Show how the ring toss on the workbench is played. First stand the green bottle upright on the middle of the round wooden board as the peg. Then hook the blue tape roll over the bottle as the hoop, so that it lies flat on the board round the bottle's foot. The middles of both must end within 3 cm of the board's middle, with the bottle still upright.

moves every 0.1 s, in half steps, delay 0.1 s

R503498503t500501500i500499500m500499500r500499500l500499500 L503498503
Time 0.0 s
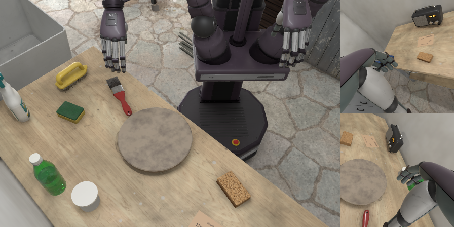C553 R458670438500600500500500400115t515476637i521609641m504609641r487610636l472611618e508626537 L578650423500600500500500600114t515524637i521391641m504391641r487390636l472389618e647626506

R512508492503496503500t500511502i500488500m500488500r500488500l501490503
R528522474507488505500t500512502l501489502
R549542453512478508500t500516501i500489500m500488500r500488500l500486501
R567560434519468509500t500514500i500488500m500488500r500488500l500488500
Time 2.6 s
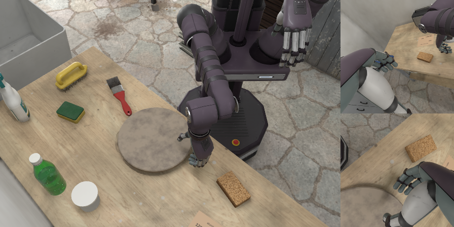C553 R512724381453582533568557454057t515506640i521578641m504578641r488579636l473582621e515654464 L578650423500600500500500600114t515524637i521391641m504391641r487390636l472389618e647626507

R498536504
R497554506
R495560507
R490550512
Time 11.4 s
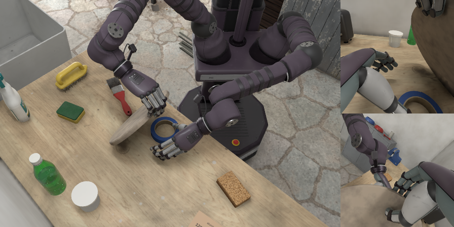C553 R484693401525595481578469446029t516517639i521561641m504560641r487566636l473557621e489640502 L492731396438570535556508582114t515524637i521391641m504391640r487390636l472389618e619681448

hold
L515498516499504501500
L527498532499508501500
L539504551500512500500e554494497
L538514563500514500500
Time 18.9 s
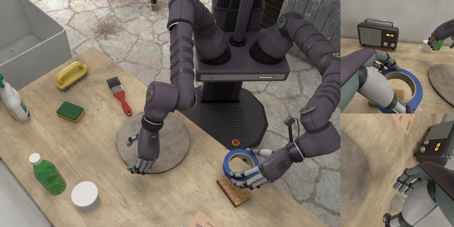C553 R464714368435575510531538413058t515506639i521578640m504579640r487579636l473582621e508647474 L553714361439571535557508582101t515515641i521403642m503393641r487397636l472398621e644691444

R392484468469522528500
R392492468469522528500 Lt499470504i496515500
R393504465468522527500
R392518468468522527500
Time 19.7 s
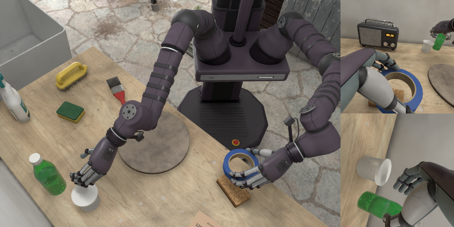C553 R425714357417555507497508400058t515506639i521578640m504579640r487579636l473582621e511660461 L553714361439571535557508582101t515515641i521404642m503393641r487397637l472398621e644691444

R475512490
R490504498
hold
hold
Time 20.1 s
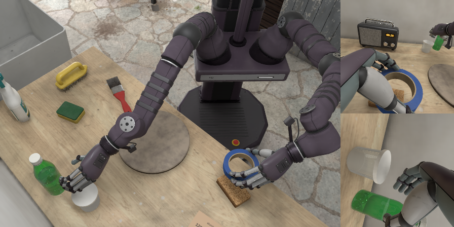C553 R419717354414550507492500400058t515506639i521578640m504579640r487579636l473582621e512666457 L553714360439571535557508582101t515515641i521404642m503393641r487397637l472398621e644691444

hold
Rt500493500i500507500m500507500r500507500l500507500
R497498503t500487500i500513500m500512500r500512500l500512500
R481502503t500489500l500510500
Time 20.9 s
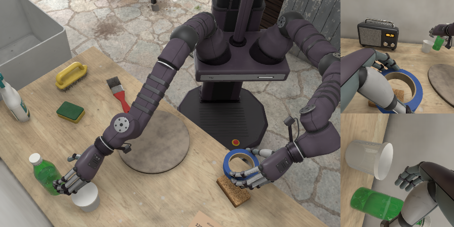C553 R413718355414550507492501400082t515494639i521590640m504590640r487591636l473593621e509670456 L553714361439571535557508582101t515515641i521404642m503393641r487397637l472398621e644691444

R442514507
R452510506
R464506505
R480502505
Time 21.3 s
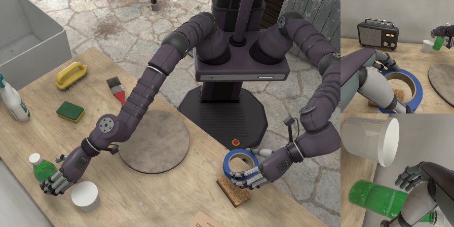C553 R403721355414550507492501400082t515494639i521590640m504590640r487591636l473593621e501677455 L553714361439571535557508582101t515515641i521404642m503393641r487397637l472398621e644691444

hold
R498496504
hold
hold
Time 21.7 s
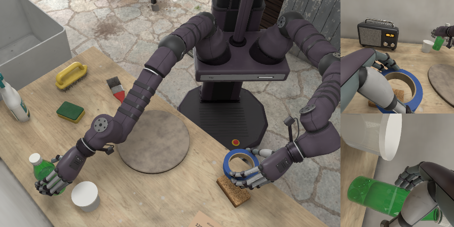C553 R400722356414550507492500400082t515494639i521590640m504590640r487591636l473593621e499679456 L553714361439571535557508582101t515515641i521404642m503393641r487397637l472398621e644691444

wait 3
R504496504
hold
hold
R504496504
Lt500469504m504520500r501507501
hold
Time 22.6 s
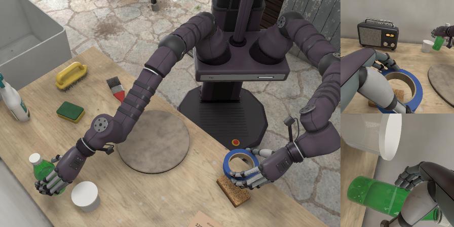C553 R400722356414550507492500400082t515494639i521590640m504590640r487591636l473593621e499679456 L553714361439571535557508582101t515515641i521404642m503393641r487397637l472398621e644691444

hold
Rt500513500i500488500m500488500r500488500l500489500
hold
Rt500511500i500488500m500488500r500488500l500490499
Rt500508500i500501500m500502500r500494500l500490499
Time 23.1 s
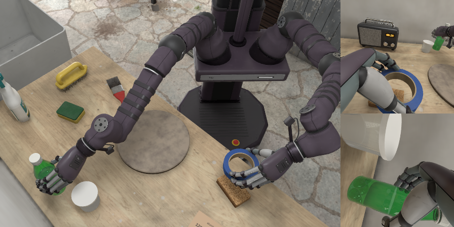C553 R400722356414550507492500400063t515504640i521581640m504582640r487581636l473584621e499678456 L553714361439571535557508582101t515515640i521404642m504394641r487398637l472398621e644691444

Rt500509500i500494499m501498499l500497500
Rt501524498i499487497m501494498r501496499
Rt502535495i499479496m500488498r501494498l500502500
Rt502534494
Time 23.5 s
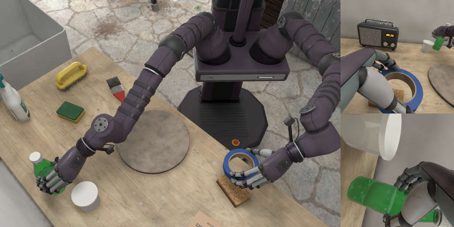C553 R400722356414550507492500400059t515506640i521579640m504580640r487578637l473578621e499678456 L553714361439571535557508582101t515515641i521404642m504394641r487398637l472398621e644691444

R503482503t502537493i499478496m500487498r500494499l500496500
R503456503t502537492
R522438512t502536492i499478495
R555434528499502501500r500495499
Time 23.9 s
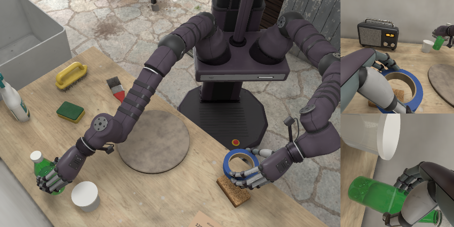C553 R400720356414550507492501400055t517508640i521578641m504578640r487576636l473576621e499678456 L553714360439571535557508582101t515515641i521404642m504394641r487398637l472398621e644691444

R589448546e578388529
R608466561500504500500e592386538
R616484573t499536492m501488497r501495499e586392549
R620494575500504500500
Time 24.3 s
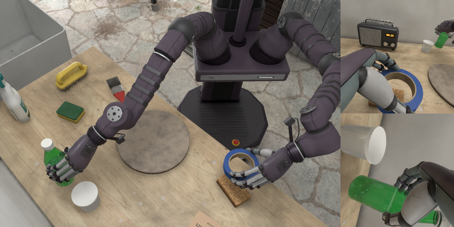C553 R412711361413549508491500400055t518508640i521578641m504578640r487576636l473575621e510661461 L554714360439570536557508582101t515515641i521404642m504394641r487398637l472398621e644691444

R621496576500506500500
R623496575
R623496572501506499500t498536492
R624494571
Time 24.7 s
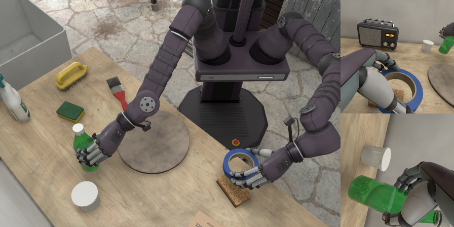C553 R432710374414549509489500401055t517508640i521578641m504578640r488576636l473575621e520644473 L553714361439570536557508582101t515515641i521404642m504394641r487398637l472398621e644691444

R626494569500506500500
R626494569
R626494569501506501500
R623494569e525468553
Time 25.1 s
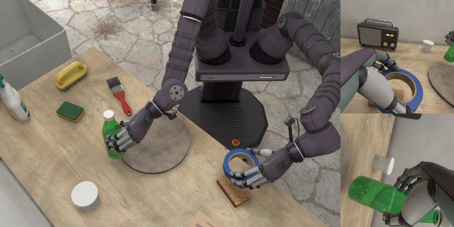C553 R454710385414550511487499401055t517508640i521578641m504578640r488576636l473575621e525634485 L554714361439570536557508582101t515515641i521404642m504394641r487398637l472398621e644691444

R622494568503506500500t497536492
R613498564
R597510555
R563528537501504501500
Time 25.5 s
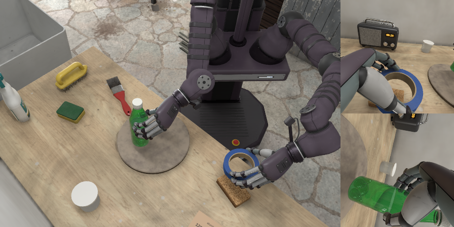C553 R475710397414550513485500401055t516508640i521578641m504578640r488577636l473575621e527629495 L554714361439570536557508582101t515515641i521404642m504394641r487398637l472398621e644691444

R535540520
R515540508
R506530503
hold
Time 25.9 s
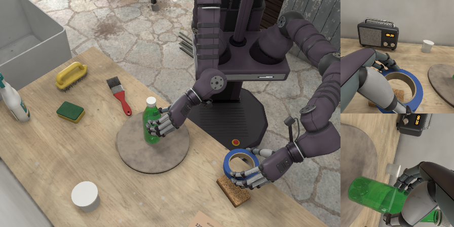C553 R483716401414550515483500401055t515508640i521578641m504578640r488577636l473575621e531629495 L554714360439570535557508582101t515515641i521404642m504394641r487398637l472398621e644691444

hold
hold
Rt499531494i500481496m500489497r500495499
R503500503t500513499i500492499m500495499r500498500
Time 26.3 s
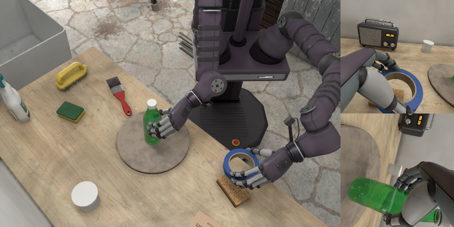C553 R483718401414550515483500401055t515508640i521578641m504578640r488577636l473575621e531629493 L554714361439571535557508582101t515515641i521404642m504394641r487398637l472398621e644691444

R504500502t500499500i500501500m500501500r500501500l500501500
R508500500t500497500i500503500m500503500r500503500l500503500
R524496500t500496500i500505500m500504500r500505500l500505500
R543490496t500486499i500513500m500513500r501510500l500513500
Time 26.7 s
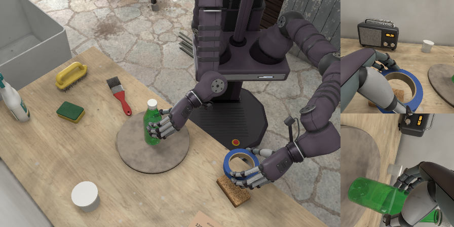C553 R484718401414550515483500401060t514505640i521580641m504581641r487579636l473576621e532630493 L554714361439571535557508582101t515515641i521404642m504394641r487398637l472398621e644691444

R570478490t500483499i500515500m500518500r500516500l500516500
R584462488t500489500i500510500m500511500r500513499 L498494504
R565434492i500503500m500502500r500506499l500507500 L484482512
R528404498l500505500 L464464522
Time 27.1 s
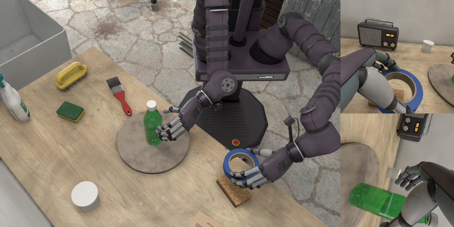C553 R494715400414550515483500401092t514489639i521595641m504597641r488595636l473593621e536629493 L554714361439570535557508582101t515515641i521404642m504394641r487398637l472398621e644691444

R487384504 L439442537
R461376508 L421426547
R447378516 L413418553
R439382526 L410414555
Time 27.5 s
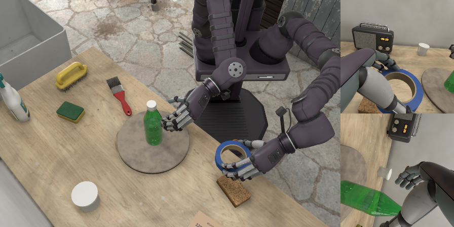C553 R495697399414550514484500401091t514489640i521595641m504595641r488595636l473598621e530627501 L545706365439570536557508582101t515515640i521404642m504394641r487398637l472398621e642686445

R433392539 L408414554e451458515
R425404555 L408414554
R419422571 L408414554
R417438584 L410414555t498469504m503519500r501506501
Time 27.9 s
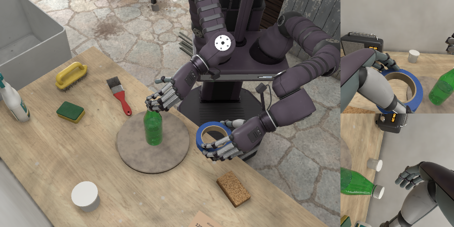C553 R484678405415550514484500401091t514489640i521595641m504595641r488595636l473598621e516626513 L529691375439571536557508582101t515515640i521404642m504394641r487398637l472398621e634677448

R417454593 L410416555
R418464597e384550590 L410418555
R422472596 L404426558
R430478589 L398440561
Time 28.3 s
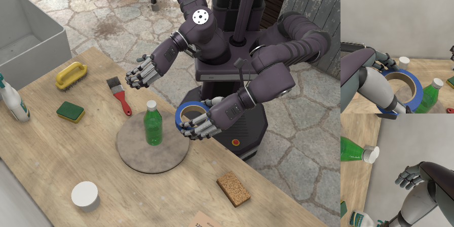C553 R469669420415550514484500401091t514489640i521595641m504595641r488595636l473598621e496631529 L513677384439571536557508582101t514515640i521404642m504393641r487398637l472398621e621670452

R446482571 L395468563
R462486551 L395496563
R482490528 L404526558e460508510
R495494513 L416544550e474516502
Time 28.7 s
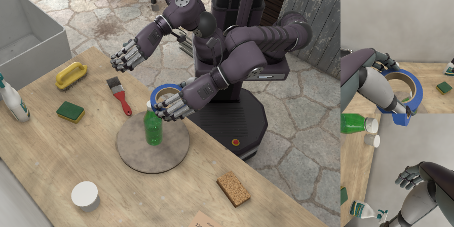C553 R458666433415550514484500401091t514489640i521595641m504595641r488595636l473598621e483640541 L494670394439571536557508582101t514515640i521404642m504393641r487398637l472398621e606667458

L437544538
L456534529
L478516517
hold
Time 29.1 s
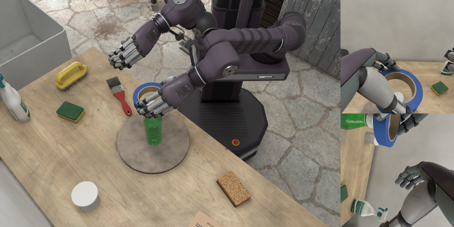C553 R457665435414550515483501401091t514489640i521595641m504595641r488595636l473598621e483641542 L481677402439571536557508582101t514515640i521404642m504393641r487398637l472398621e602669458

hold
L503498503t500469505i497514500r501505501
hold
hold
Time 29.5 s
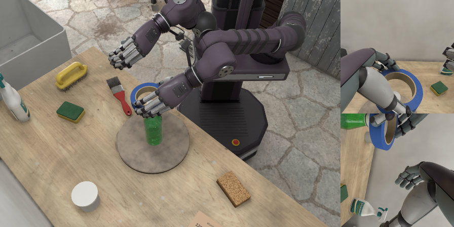C553 R457665435414550515483501401091t514489640i521595641m504595641r488595636l473598621e483641542 L480679402439571535557508582102t514516640i521404642m504393641r487398637l472398621e602669458

hold
hold
R501498501
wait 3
L508520503
L514546503
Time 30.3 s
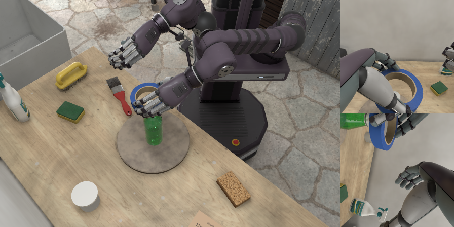C553 R457666434414550515483501401091t514489640i521595641m504595641r488595636l473598621e483640542 L480679402439571535557508582102t514516640i521404642m504393641r487398637l472398621e602669458

R503498503 L517574504
L514588503
L508596503e536524478
L506600503e526528479
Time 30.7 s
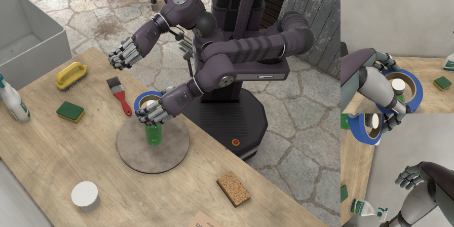C553 R457666434414550515483501401091t514489640i521595641m504595641r488595636l473598621e483640542 L482692403439571535557509582102t514516640i521404642m504393641r487398637l472398621e609670455

L504600502e521530481
L503598503e513528485
L503600503e509528486
L503600503e505528487
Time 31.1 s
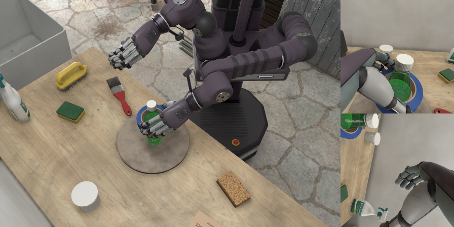C553 R457666434414550515483501401091t514489640i521595641m504595641r488595636l473598621e483640542 L482710403439571535557509582102t514516640i521404642m504393641r487398637l472398621e613675451

L503598503e501528489
L503596503e496528490
L503586503e495528491
L503572503e495524494
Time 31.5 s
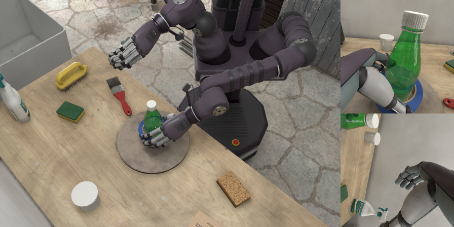C553 R457666434414550515483501401091t514489640i521595641m504595641r488595636l473598621e483640542 L482727403439571535557508582102t514516640i521404642m504393641r487398637l472398621e613680449

L503550503
L503534500
L501518501
hold
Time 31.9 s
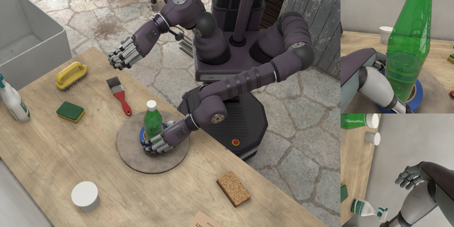C553 R457666434414550515483501401091t514489640i521595641m504595641r488595636l473598621e483641542 L482736403439570536557508582102t514516640i521404642m504393641r487398637l472398621e613683448

Lt501469505
hold
hold
Lt500484503i498507500m501510500r500502500
L504500502t499500500i500499500m500499500r500499500
